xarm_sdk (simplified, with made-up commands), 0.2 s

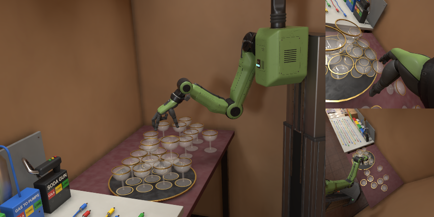R 530 -204 217, -1 -5 -100, 99 -10 0, 94, tips 15 -8 124, 24 101 126, 7 101 125, -10 41 66. Base. Camera 829 1385 774, -17 -95 -28, -98 20 -8
arm.set_servo_cartesian([529.9, -204.1, 216.6, -180.0, 3.1, 84.2])
arm.set_gripper_position(829)
arm.move_thumb(14.8, -7.6, 124.4)
arm.move_index(23.7, 101.2, 125.8)
arm.move_middle(6.7, 100.8, 125.3)
arm.move_ring(-9.9, 40.6, 65.8)
base.move(0.0, 0.0, 0.0)

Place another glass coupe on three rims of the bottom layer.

arm.set_servo_cartesian([497.3, -236.3, 191.5, -180.1, 1.9, 75.7])
arm.move_thumb(14.8, -7.7, 124.6)
arm.move_index(23.7, 101.1, 125.9)
arm.move_middle(6.7, 101.0, 125.3)
arm.move_ring(-9.9, 41.0, 65.5)
